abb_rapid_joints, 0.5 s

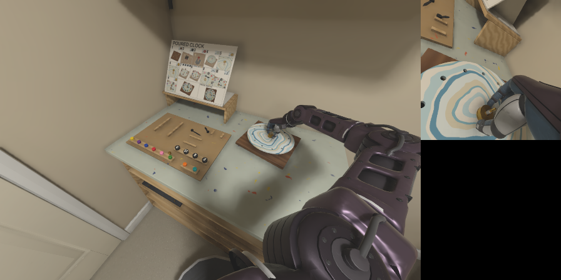R joints 99 95 -114 74 102 -39 -13, 391 -602 60, 0 1 -100, 97 -22 0, 16, tips 14 20 105, 13 59 106, 6 38 58, -9 35 52, -18 34 47. Torso joints 604. Base. Head -34 44. Camera 118 -50 530, 60 -40 -69, -56 -83 0
MoveAbsJ [99.0,95.3,-113.7,74.0,101.7,-39.4,-13.2], vmax, fine, tool0;
g_MoveTo 16.2;
Set_thumb [13.9,19.7,104.9];
Set_index [12.8,58.9,105.6];
Set_middle [5.6,38.2,57.8];
Set_ring [-8.6,35.0,52.2];
Set_little [-17.8,34.4,46.8];
Set_torso [604.4];
Set_base [0.0,0.0,0.0];
Set_head [-33.9,43.6];

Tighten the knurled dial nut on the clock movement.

g_MoveTo 1.3;
Set_thumb [1.8,31.4,105.0];
Set_index [24.7,46.7,104.6];
Set_middle [5.6,38.2,57.0];
Set_ring [-8.7,35.0,52.1];
Set_little [-17.4,34.4,47.0];
Set_base [-0.1,-0.1,0.0];
